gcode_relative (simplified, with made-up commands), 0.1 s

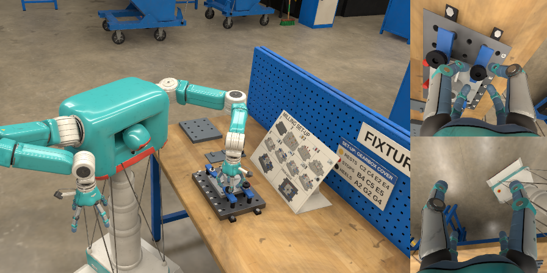R 289 -360 166, -1 0 -100, -17 98 0, 126, tips 0 -73 123, 72 0 123, 0 72 123, -72 0 123. L 508 153 116, 0 0 -100, 65 -76 0, 49, tips 0 31 123, 31 0 123, 0 -31 123, -31 0 123. Base. Camera 1128 -865 1079, -51 68 -53, 77 63 6

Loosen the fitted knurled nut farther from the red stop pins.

T2 G91 G1 X0.0 Y0.0 Z-4.2 A0.0 B0.0 C0.0 S42.5
T2 M100 (index) -1.4 0.0 -0.5
T2 M100 (ring) 0.9 0.0 -0.5
